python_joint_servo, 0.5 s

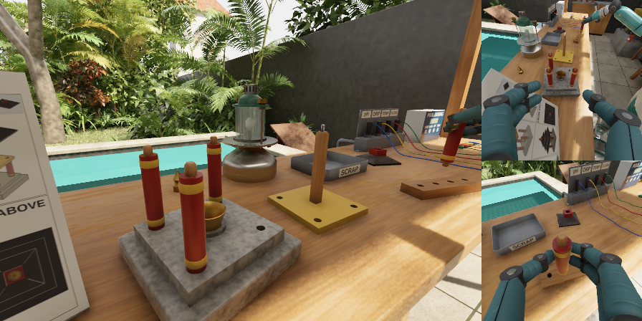R joints 16 65 16 91 -129 54 -77, 553 -617 1020, 82 -20 -53, -23 -97 1, 17, tips 0 -17 144, 12 16 146, -12 17 146. L joints 28 80 6 131 -68 56 -104, 378 174 1140, 36 -77 -53, -91 -42 -1, 63, tips 0 41 145, 12 -40 147, -12 -39 146. Torso joints 481. Base. Head -14 16. Camera 199 -23 1083, 93 -23 -28, -24 -97 0
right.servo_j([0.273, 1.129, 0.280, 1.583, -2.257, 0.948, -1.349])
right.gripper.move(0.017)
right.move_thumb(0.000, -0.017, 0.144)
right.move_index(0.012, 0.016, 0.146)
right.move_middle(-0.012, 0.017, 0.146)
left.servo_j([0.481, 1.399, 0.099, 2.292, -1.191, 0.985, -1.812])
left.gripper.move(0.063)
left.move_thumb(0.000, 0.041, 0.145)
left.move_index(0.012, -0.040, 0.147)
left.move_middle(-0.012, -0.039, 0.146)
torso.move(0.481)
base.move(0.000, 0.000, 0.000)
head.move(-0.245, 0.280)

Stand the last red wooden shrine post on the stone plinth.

right.servo_j([0.172, 1.113, 0.312, 1.880, -2.097, 0.994, -1.425])
right.gripper.move(0.002)
right.move_thumb(0.000, 0.002, 0.135)
right.move_index(0.012, 0.001, 0.140)
right.move_middle(-0.012, 0.001, 0.140)
left.servo_j([0.481, 1.398, 0.095, 2.291, -1.193, 0.985, -1.813])
head.move(-0.244, 0.279)
